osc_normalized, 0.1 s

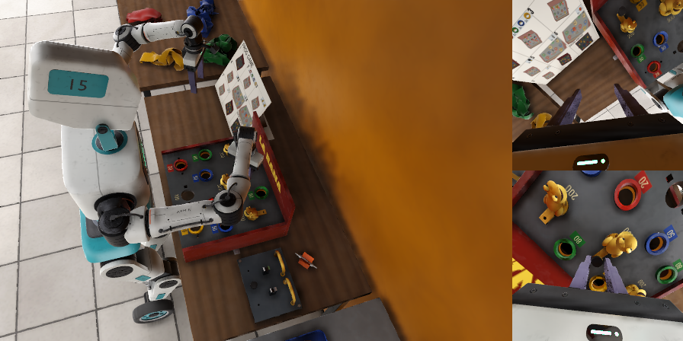R 496 1 144, 0 1 -100, -68 74 0, 32. L 400 371 328, 0 0 -100, -50 -87 0, 80. Base. Camera 228 -768 1400, 21 52 -83, 95 -30 6

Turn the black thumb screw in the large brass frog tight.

[0.000, 0.000, 0.000, 0.003, 0.003, 0.013, 0.50, 0.000, 0.000, 0.000, 0.000, 0.000, 0.000, -0.25, 0.000, 0.000, 0.000]
